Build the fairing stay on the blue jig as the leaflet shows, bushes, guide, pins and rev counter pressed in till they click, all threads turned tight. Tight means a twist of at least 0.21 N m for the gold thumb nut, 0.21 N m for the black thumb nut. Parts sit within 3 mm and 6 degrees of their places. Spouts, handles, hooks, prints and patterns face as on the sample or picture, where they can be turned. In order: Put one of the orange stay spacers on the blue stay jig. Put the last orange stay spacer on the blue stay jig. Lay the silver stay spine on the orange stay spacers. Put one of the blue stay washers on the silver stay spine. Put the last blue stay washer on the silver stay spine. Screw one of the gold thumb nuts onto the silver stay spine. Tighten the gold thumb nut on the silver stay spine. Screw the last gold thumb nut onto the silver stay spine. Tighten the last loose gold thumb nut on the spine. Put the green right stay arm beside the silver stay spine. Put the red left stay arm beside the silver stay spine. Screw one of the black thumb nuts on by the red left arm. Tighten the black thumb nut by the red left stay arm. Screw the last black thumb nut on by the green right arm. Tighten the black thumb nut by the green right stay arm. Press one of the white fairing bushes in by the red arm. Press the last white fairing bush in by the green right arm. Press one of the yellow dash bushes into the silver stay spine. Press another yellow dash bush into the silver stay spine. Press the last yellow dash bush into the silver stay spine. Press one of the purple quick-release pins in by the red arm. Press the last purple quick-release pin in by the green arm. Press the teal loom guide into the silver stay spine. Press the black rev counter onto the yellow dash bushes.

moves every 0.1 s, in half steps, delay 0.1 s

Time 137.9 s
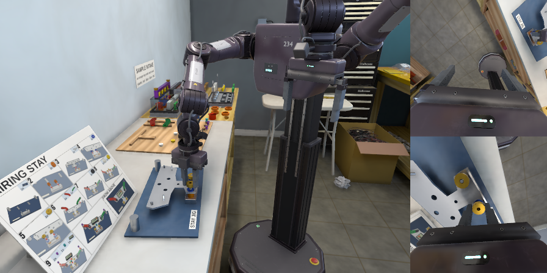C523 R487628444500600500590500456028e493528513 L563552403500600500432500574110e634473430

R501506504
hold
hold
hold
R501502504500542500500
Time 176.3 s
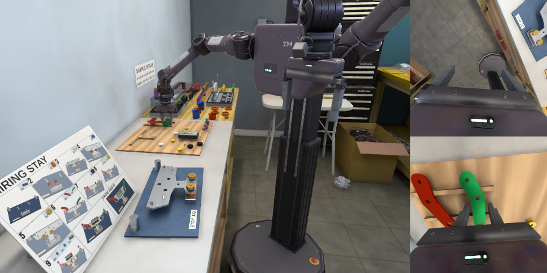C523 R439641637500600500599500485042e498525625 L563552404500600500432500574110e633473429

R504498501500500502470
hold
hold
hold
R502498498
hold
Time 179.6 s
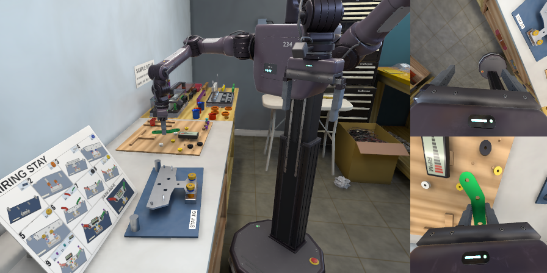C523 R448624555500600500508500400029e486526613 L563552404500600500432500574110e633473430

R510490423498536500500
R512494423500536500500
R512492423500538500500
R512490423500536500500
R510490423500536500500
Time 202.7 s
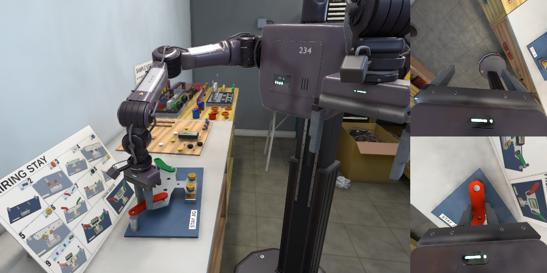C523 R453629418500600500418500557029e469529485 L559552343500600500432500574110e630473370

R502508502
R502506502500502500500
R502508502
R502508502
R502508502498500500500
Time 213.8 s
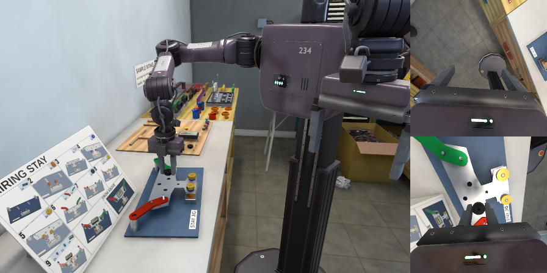C523 R467619447501600500598499480028e466525516 L559552343500600500432500574110e629473370

R496518430498476500500
R498516455498482500500
R499508473500490502500
R500502490
hold
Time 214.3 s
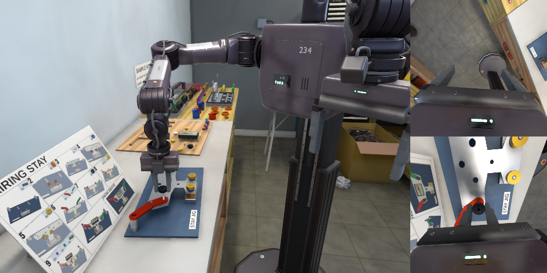C523 R466623429500600500600500501028e466526498 L559552343500600500432500574110e630473369

hold
hold
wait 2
R501498504
hold
R499498504
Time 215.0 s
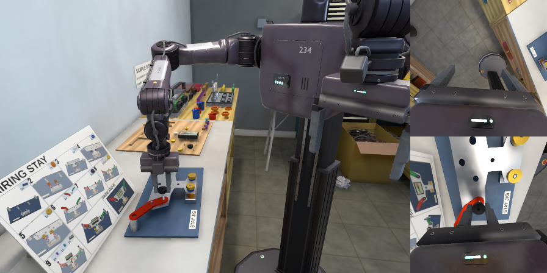C523 R465623429500600500600500501028e466526498 L559552343500600500432500574110e630473369

hold
hold
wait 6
R504500503
R504506501
R504508501498500498500
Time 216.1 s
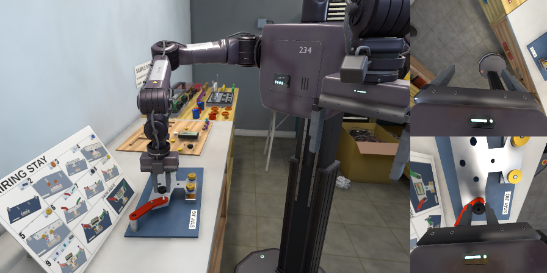C523 R465623429500600500600500501028e466526498 L559552343500600500432500574110e630473369

R504510503
R502510502
R502510502
R502508500
R502508502
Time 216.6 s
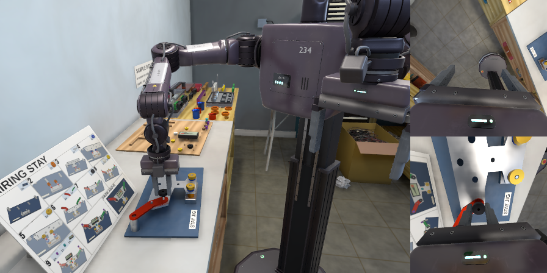C523 R466626429501600500600499501028e466528498 L559552343500600500432500574110e630473369

R502508502
R502510502
R502506502
hold
hold
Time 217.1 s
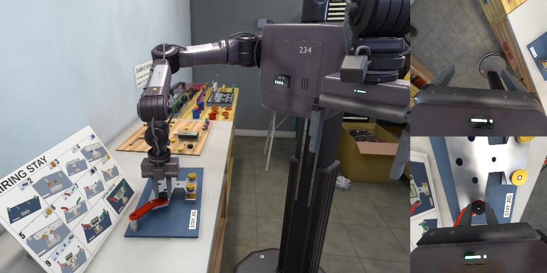C523 R466628429500600500600500501028e466529497 L559552343500600500432500574110e629473369

R502502500500544500500
R502502500500588500500
R502502500500606500500
R502502500500608500500
R502502500500608500500
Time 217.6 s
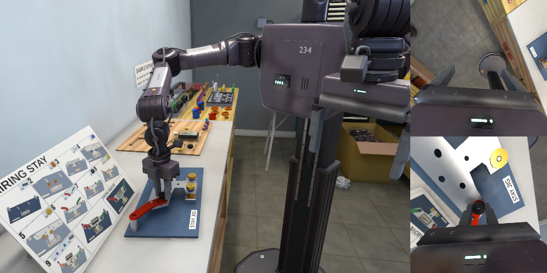C523 R466628429500600500581500442028e466532498 L559552343500600500432500574110e629473369

R502502502500608500500
R502502502500608500500e503516496
R502502502500610498500e500500490
R502502502500608498500
R502502502500608500500e501506492
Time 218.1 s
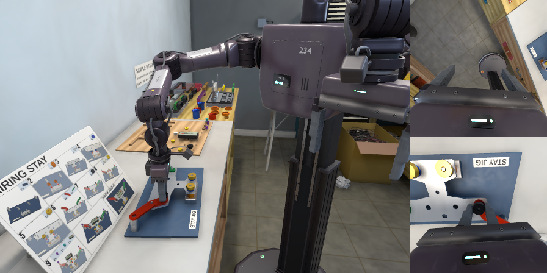C523 R466628429500600499494499400028e467535499 L559552343500600500432500574110e629473369

R502502502502608500500e502498490
R502502502500608498500
R502502502500608498500e501504494
R502502502502608498500e501498494
R502502502502608498500e501502492
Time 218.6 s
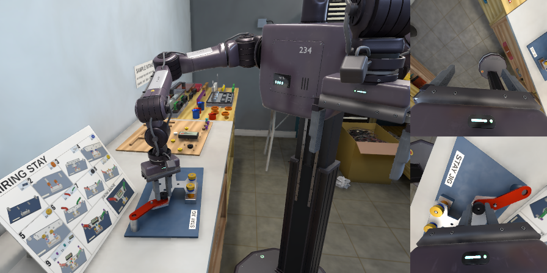C523 R466628429500600499412500452028e467536499 L559552343500600500432500574110e629473369

R502502502500610498500e501502494
R504502503500608498500
R504502503500608498500e501502496
R504502503500608498500e499494492
R504502503500608498500
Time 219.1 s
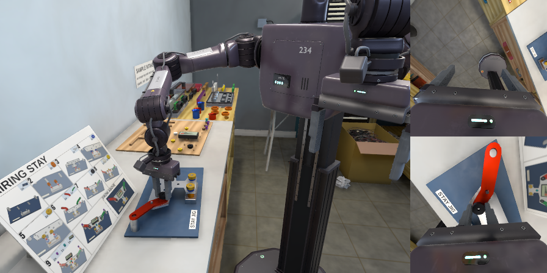C523 R465629429500600500413500550028e467536499 L559552343500600500432500574110e629473369

R504502503500608498500
R504502503500600498510
R504502503500562500509
R504500503500524500500
hold
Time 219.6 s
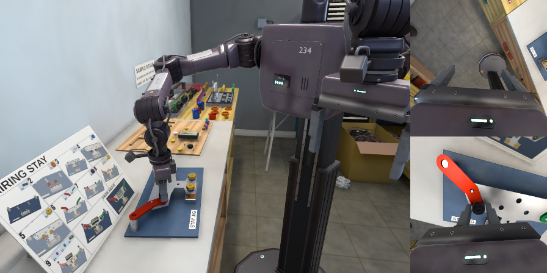C523 R466629429500600500473500596038e467539499 L559552343500600500432500574110e629473369

hold
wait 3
R502498502498454500500e497488491
R502498502498406500500
R502498502500390500500
R502498502500390500500
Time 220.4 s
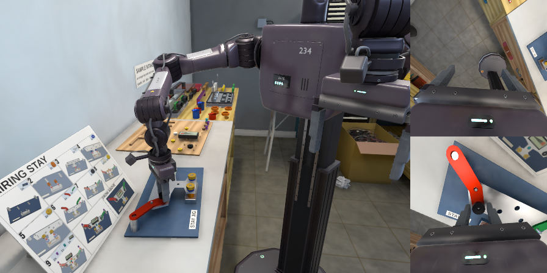C523 R466629429500600500443500582037e467537500 L559552343500600500432500574110e630473370

R500498500500390500500e499478486
R502500502500390500500
R502498500498390500500
R502498502498390500500
R502498502500390502500e500482488
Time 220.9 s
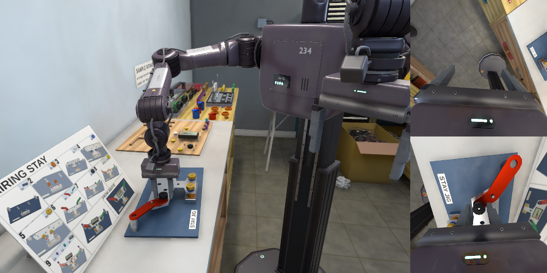C523 R466629429501600500400501492037e466532498 L559552343500600500432500574110e629473370

R502498502500390502500
R502498500500390500500e501478484
R500498502500390500500
R500498502500390500500
R502500502500392500500e501476482
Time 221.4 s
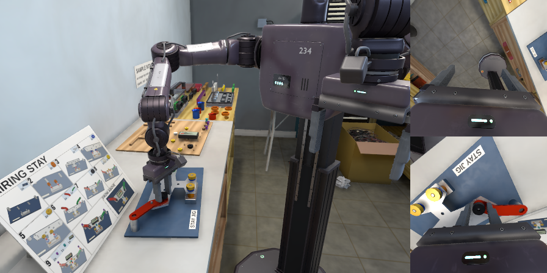C523 R466629429500600500457500410037e466526496 L559552343500600500432500574110e629473370

R502500502498390500500
R502498502498390500500
R502498502500390500500
R502498502500390500500e506474479
R500498500498390500500
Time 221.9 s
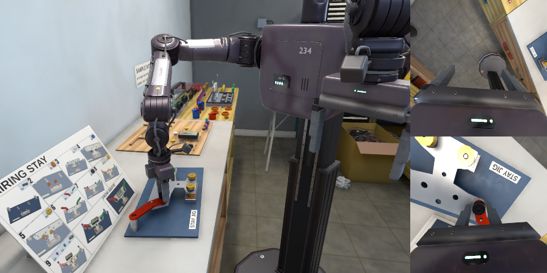C523 R466629429501600500556500417037e467520493 L559552343500600500432500574110e629473370

R502498502498390500500e501492494
R502498502500390500500e498506500
R501500504500390502500
R500500502498390500500e500504498
R500498500500390500500
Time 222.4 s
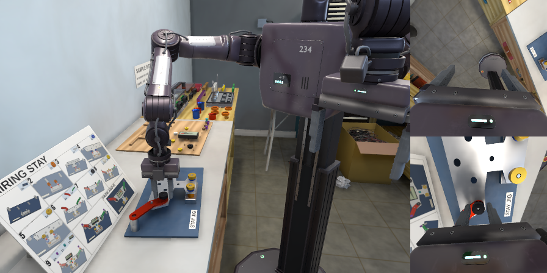C523 R466629429500600500600500507037e467517491 L559552343500600500432500574110e630473369

R502498502500392500500e501504496
R502496500498390500500
R501500504500390500500
R502498502500396500463
R502498502500432500500
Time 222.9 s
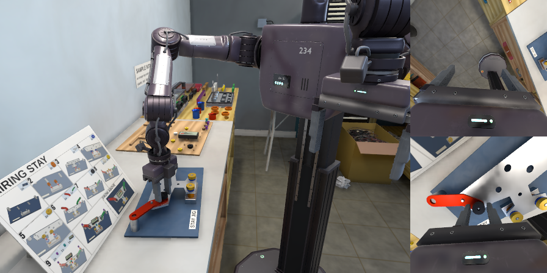C523 R466629429500600500544500590037e468515490 L559552343500600500432500574110e630473370

R502498500500472500500
R502498502500498500500
R500498502500518500500
R500498502500556500500
R500498502500592500500
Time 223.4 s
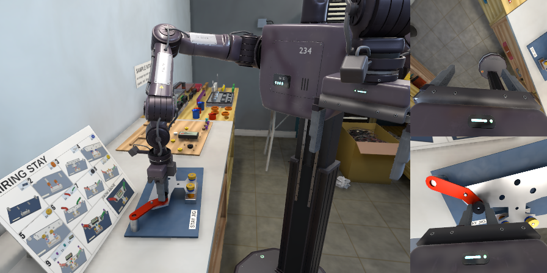C523 R466628429501600500519500598027e468513489 L559552343500600500432500574110e629473370

R500498502500606500500
R502498502500610500500
R502498502500610500500
R501498504500610500500
R501498504502610500500e500522502
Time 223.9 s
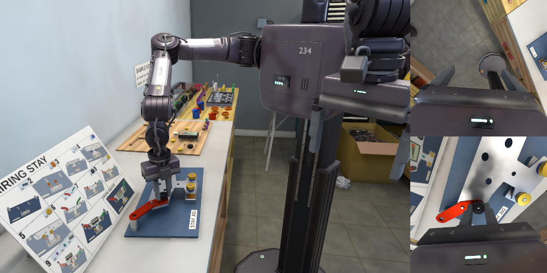C523 R466629429500600500592500540027e467520493 L559552343500600500432500574110e630473370

R501498504502610500500
R503498505500610500500
R504498503500608500500
R504498503500608498500e501516496
R504498503500610498500
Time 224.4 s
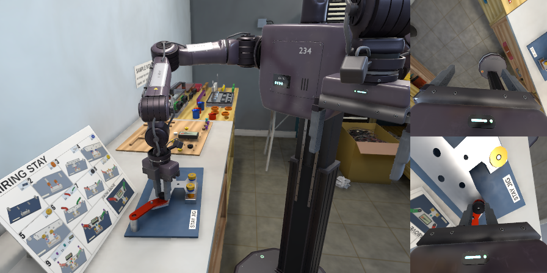C523 R465629429500600500581500441027e466527496 L559552343500600500432500574110e630473370

R504498503500610498500
R504498503500610498500
R504498503500610498500
R504498503500610498500
R504498501500608498500
